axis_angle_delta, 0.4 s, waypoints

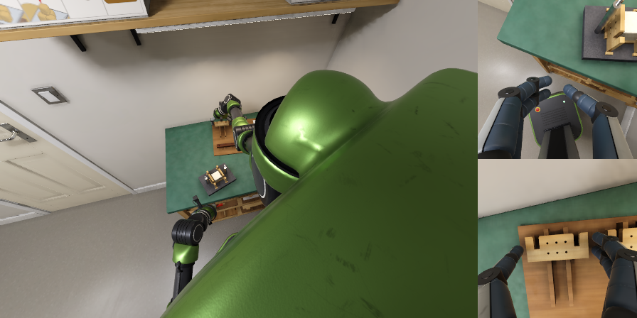R 645 -634 887, 22 -22 -95, -72 -70 0, 107, tips 0 -63 146, 12 61 147, -12 62 147. L 322 -119 929, 44 -13 -89, -36 -93 -5, 18, tips 0 18 145, 12 -17 146, -12 -17 147. Base. Head -54 57. Camera 75 -59 1681, 32 -43 -84, -81 -59 0

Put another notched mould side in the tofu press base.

right position: 0.1 0.0 -0.4; rotation: -0.38 -0.91 -0.16 0.1; thumb: 0.0 0.0 0.0; index: 0.0 0.0 0.0; middle: 0.0 0.0 0.0
left position: 0.0 0.0 0.0; rotation: -0.72 0.69 0.01 0.1; gripper: 1.8; thumb: 0.0 0.0 0.0; index: 0.0 0.0 0.0; middle: 0.0 0.0 0.0
base: 0.0 0.0 0.0
